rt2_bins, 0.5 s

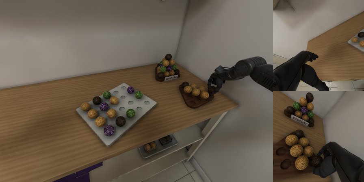R 531 -585 57, 0 0 -100, 97 -25 0, 25, tips 15 18 124, 16 71 125, 7 45 62, -10 43 56, -22 42 51. L 317 280 243, 0 0 -100, -88 -48 0, 96, tips 15 12 123, 21 -106 124, 4 -106 125, -13 -107 122, -28 -104 102. Base. Head -15 33. Camera 136 -24 454, 75 -21 -63, -25 -97 3

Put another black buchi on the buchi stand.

0 128 128 119 128 128 128 229 128 128 128 128 128 128 128 128 128 128 128 128 128 128 128 128 128 128 128 128 128 0 128 128 128 128 128 128 128 128 128 128 128 128 128 128 128 128 128 128 128 128
